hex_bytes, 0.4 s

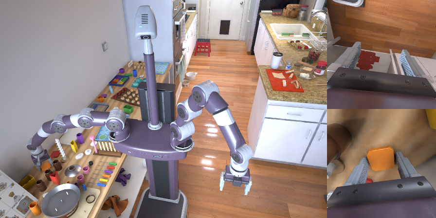R -858 1136 988, -6 99 8, -82 0 -57, 68. L 271 860 584, 0 100 0, 97 0 -23, 94. Base. Camera 1154, -3 58 82, 100 5 0

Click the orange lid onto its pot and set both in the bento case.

8067FD800800800800CFD800804802800800800000800800800
